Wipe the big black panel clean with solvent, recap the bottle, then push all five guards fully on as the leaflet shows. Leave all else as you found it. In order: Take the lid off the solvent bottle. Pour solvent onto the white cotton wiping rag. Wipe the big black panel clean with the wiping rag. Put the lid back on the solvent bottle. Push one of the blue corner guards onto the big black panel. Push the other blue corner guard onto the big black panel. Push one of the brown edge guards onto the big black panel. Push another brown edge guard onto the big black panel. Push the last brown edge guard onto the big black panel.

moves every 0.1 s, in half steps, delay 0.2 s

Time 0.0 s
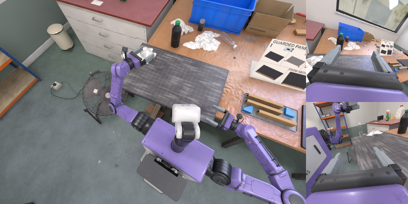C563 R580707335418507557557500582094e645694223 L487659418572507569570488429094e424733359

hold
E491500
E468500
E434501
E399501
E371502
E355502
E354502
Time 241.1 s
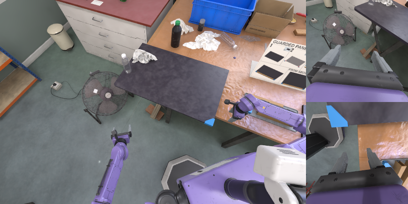C563 R627728337499600500516500599059e694672286 L440730319485556582598500518094e442672195

R602500539500398498503e509490457
R602500539500398500500e505490461
R600498538502398500500
R593500534502406500500
R580498530502418498500
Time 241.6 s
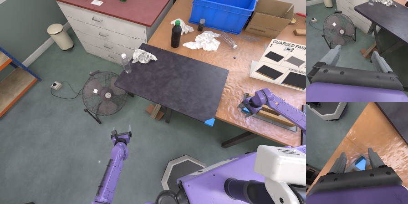C563 R649728345499600500444500583066e697670276 L440730319485556582598500518094e442672195

R559500523500438498500
R540500515500458498503
R521500507500478500500
hold
hold
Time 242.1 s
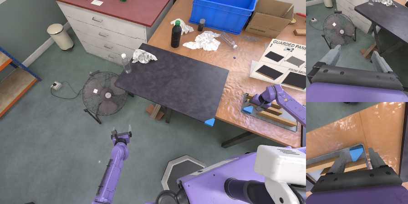C563 R662728350500600500414500551069e697669274 L440730319485556582598500518094e442672195

hold
hold
hold
hold
hold
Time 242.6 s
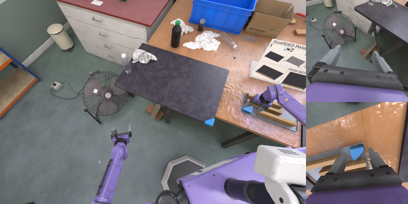C563 R662728350499600500414500550069e697669274 L440730319485556582598500518094e442672195

hold
R504522501500498498500
R506542501500496498500
R508558501
R504556499
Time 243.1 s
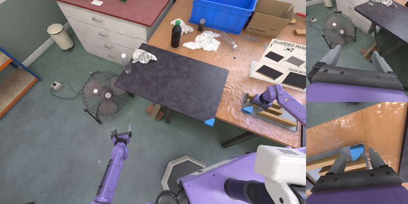C563 R662731350500600500413500550069e697669274 L440730319485556582598500518094e442672195

R502552500
R500548500
R500540500
R500534500
R500524500
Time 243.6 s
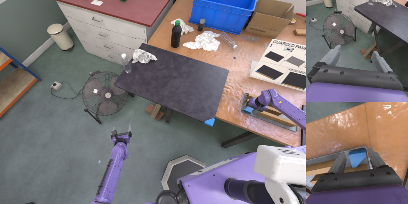C563 R663742350500600500413501549069e697670276 L440730319485556582598500518094e442672195

R500516498
hold
R500502500500500500460
R500500500500500500460
R500500500500500500460
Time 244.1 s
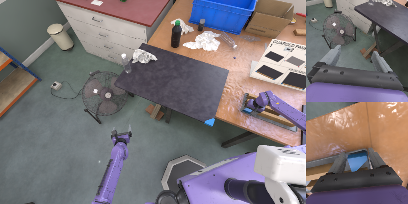C563 R663745350500600500413500549057e697671276 L440730319485556582598500518094e442672195

R500500500500500500490
R500500500500500500490
R500500500500500500490
R500494500
R500464500
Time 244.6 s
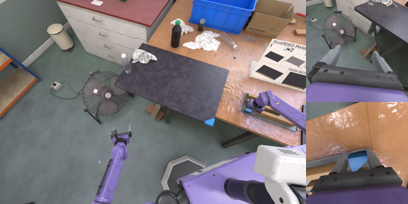C563 R663745350500600500413500549057e697671276 L440730319485556582598500518094e442672195

R500428500
R492406501
R478408503500506500500
R441434512500530500500
R402460521500556500500
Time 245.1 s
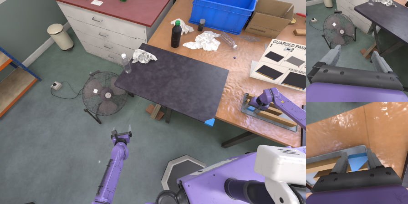C563 R662732350500600500413500549057e697670274 L440730319485556582598500518094e442672195

R368486527498576500500
R352498527498582500500
R346504528500584500500
R344504528502586500500e444508616
R346506528502586502500e432514616 Le500496502
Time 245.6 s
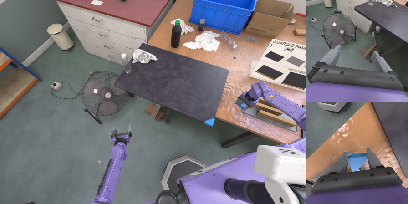C563 R636728355501600499448501585057e691671293 L440730319485556582598500518094e442672195

R347506530502586502500
R344506528502584502500
R345506530502584502500
R344506528502584500500
R344506528502586502500e376528585
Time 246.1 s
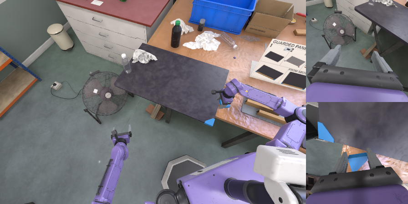C563 R603729361501600500508500600057e674674317 L440730319485556582598500518094e442672195

R344506528502586502500
R345506530502586502500
R347506530502586502500
R347504530502584502500
R360506526502578502500
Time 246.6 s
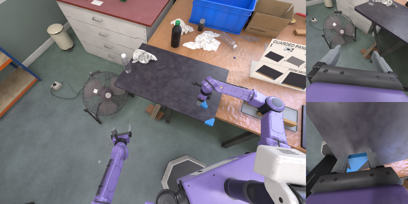C563 R570730367501600499566500576057e646679333 L440730319485556582598500518094e441672195

R378504522502568500500
R410504518502550500500
R439502514502534502500
R469502508
hold
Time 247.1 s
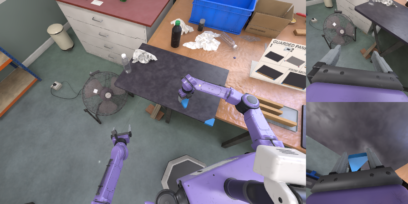C563 R546731372501600499592500538057e621680336 L440730319485556582598500518094e441672195

hold
hold
hold
B502500503
B509500510
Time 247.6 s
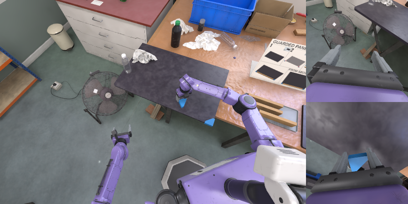C563 R544731372500600500593500536057e620681335 L440730319485556582598500518094e441672195

B520500522
L498502502 B531501535
R494504505 B541502547
L494504500 B550503557
R494500500 B558503564
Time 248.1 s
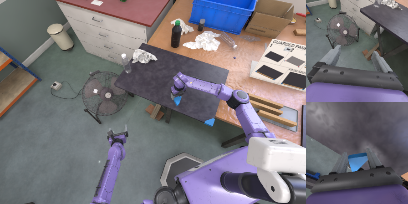C563 R528731379499600500590500543057e606681349 L429729317478556580597500526094e441672194

B565504571
L498502500 B570505577
B573506582
B575506582
B575506581
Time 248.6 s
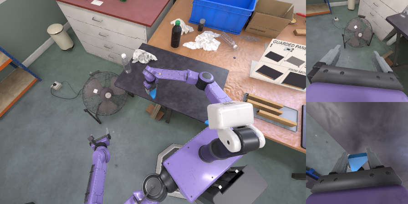C563 R477731392500600500576500565057e560681382 L396730307459556572587500549094e439671191

B573505579
B569505576
B564505570
B558504564
B550503553
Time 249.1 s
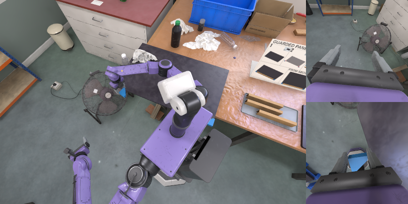C563 R424731392500600500558500581057e513681402 L367730290443556560572500569094e437671188

L503498499 B540502542
R504498500 B530502533
L504496501 B519501521
R506496499 L504496501 B509501509
R506496502 L503496502
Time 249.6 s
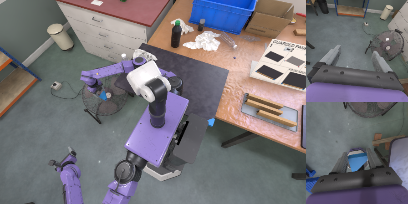C563 R389731385500600500544500590057e470681409 L350730275433556549560500580094e436671185

hold
hold
hold
R498502499
hold
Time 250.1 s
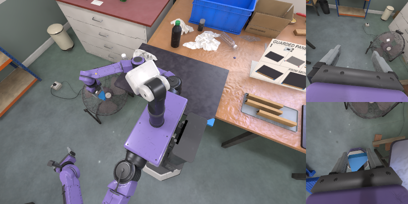C563 R390731385500600500544500590057e470681410 L350730275433556549560500580094e436672185

hold
hold
hold
hold
R504508532 B500500500
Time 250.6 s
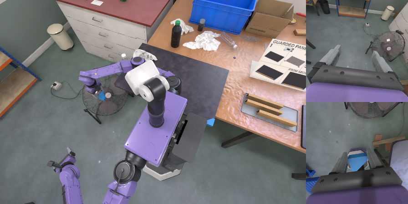C563 R389731385500600500544500590057e469681410 L350730275433556549560500580094e436672185

R508518567
R511526597
R511530604
R510528601
R510528599
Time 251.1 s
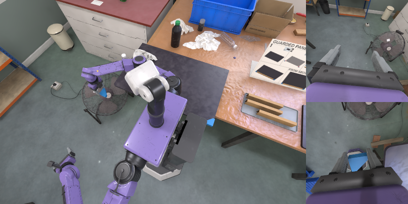C563 R391734396500600500543500590057e472681413 L350730275433556549560500580094e436672185

R510530589
R511536577500498500500
R512542558
R511544540
R509536521
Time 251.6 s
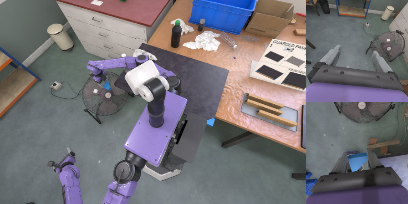C563 R393742416500600499543500590057e477683416 L350730275433556549560500580094e436672185

R506524512
R504512505
hold
hold
R500500500
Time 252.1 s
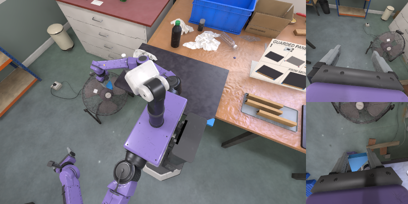C563 R394747419500600500543500590057e478686417 L350730275433556549560500580094e436672185

hold
hold
hold
hold
hold
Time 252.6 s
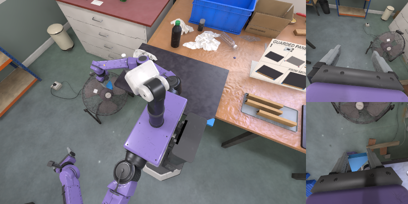C563 R394747419500600500543500590057e478686417 L350730275433556549560500580094e436672185

R502500501
R506500502
R511498505
R514498505
R514498505
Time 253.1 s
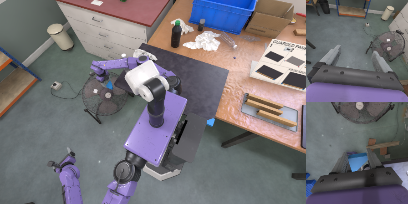C563 R395747420500600500543500590057e479686417 L350730275433556549560500580094e436672185

R514500505
R514500505
R514500505
R512500504
R514500505
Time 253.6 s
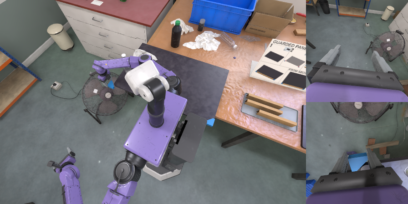C563 R398747421500600500543500590057e481686419 L350730275433556549560500580094e436672185

R514500505
R515500506501500498500
R500500500
hold
hold
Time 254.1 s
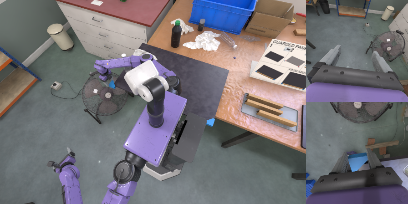C563 R400747422500600500543500590057e484686421 L350730275433556549560500580094e436672185

hold
hold
hold
R494500498
R488498496500498500500
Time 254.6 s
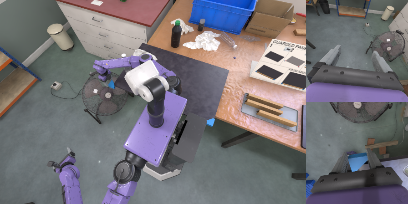C563 R399747421500600500543500590057e482686420 L350730275433556549560500580094e436672185

R483498493
R483498493
R488498496
hold
hold
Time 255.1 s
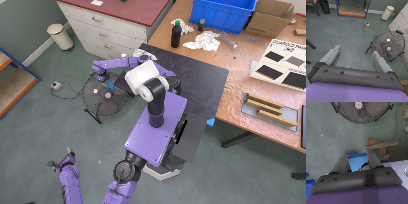C563 R396747420500600500542500591057e479685418 L350730275433556549560500580094e436672185

hold
hold
R504500501
R509500501
R512500504
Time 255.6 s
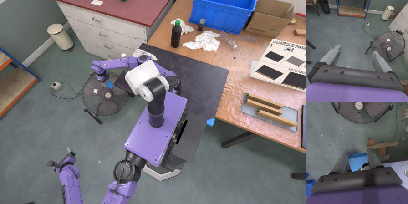C563 R396747420500600500542500591057e479685418 L350730275433556549560500580094e436672185

R514500505
R514500505
R512500504
R512500504
R512500504
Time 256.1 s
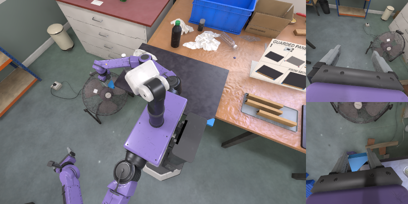C563 R398747421500600500542500591057e482685420 L350730275433556549560500580094e436672185

R516500505
R500500500
hold
hold
hold
